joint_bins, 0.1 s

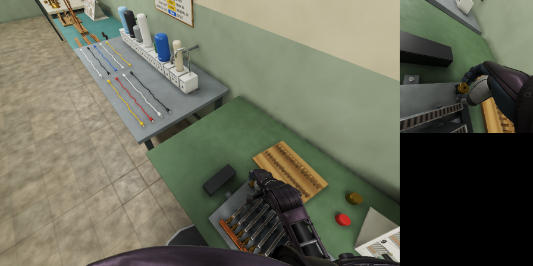R joints -21 26 -6 132 11 -70 21, 336 -193 49, 0 1 -100, 100 4 0, 29, tips 13 18 105, 20 60 105, 5 60 105, -9 34 52, -18 33 48. Torso joints 763. Base. Camera 123 2 656, 59 4 -80, 6 -100 0

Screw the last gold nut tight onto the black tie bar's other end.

129 129 129 131 129 125 128 89 128 128 128 128 128 128 128 128 128 128 128 128 128 128 128 128 128 128 128
